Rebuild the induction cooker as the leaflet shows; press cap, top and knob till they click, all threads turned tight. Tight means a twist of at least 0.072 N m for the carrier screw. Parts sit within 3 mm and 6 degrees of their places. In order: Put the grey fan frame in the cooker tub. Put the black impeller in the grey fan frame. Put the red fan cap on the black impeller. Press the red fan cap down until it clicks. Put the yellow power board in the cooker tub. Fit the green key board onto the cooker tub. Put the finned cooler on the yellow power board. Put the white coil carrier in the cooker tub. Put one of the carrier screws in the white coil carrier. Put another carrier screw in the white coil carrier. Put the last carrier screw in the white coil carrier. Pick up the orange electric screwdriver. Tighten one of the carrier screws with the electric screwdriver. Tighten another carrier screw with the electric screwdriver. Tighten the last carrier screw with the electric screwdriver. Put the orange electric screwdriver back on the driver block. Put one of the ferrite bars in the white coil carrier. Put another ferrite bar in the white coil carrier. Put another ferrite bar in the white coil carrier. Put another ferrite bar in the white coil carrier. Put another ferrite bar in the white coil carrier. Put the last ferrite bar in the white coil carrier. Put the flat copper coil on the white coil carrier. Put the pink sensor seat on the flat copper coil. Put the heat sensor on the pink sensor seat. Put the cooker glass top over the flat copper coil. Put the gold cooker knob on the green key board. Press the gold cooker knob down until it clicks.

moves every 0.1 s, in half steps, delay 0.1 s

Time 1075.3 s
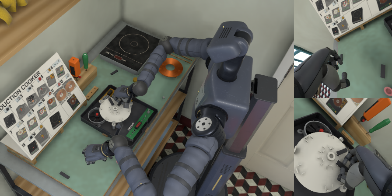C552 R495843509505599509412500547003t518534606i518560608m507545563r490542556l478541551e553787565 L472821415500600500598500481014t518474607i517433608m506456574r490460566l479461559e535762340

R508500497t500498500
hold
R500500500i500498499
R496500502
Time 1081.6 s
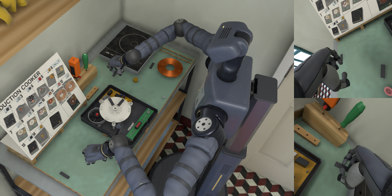C552 R486835553503600509412498548002t518534606i519558608m507544566r490542559l478541553e570775586 L472821415500600500598500481014t518474607i517433608m506456574r490460566l479461559e535762340

R510498415502464498500m500500501
R510500415502462498500
R510500415502462500500
R512500415502462500500e474502481
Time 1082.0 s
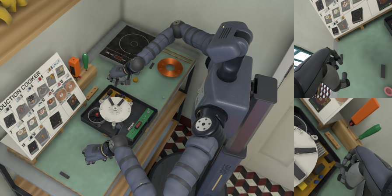C552 R488835534501599512403498522002t518534607i518558608m507544567r490542559l478541553e566775583 L472821415500600500598500481014t518474607i517433608m506456574r490460566l479461559e535762340

R512500415502464498500e472500481
R510498415502462498500e469500476
R510500415504462498500
R510500415504462500500
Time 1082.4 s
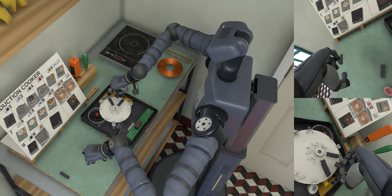C552 R490835518498599514400498498002t518534607i518558608m507544567r490542559l478541553e560776578 L472821415500600500598500481014t518474607i517433608m506456574r490460566l479461559e535762340

R512500415502462500500
R512500417502464498500
R511502421502466498500e466498466
R510508429502470500500e469498468
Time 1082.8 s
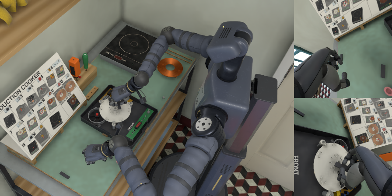C552 R492835500494599515405499470002t518534607i518558608m507544567r490542559l478541553e553777572 L472821415500600500598500481014t518474607i517433608m506456574r490460566l479461559e535762340

R506520452500480500500
R503530478500490500500
R501522494
hold
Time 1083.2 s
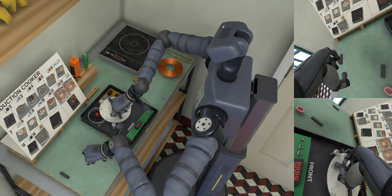C552 R494839487492598516412500453002t518534607i518558608m507544567r490542559l478541553e549779566 L472821415500600500598500481014t518474607i517433608m506456574r490460566l479461559e535762340

hold
hold
R498500502500502500500
R498502504500504500500
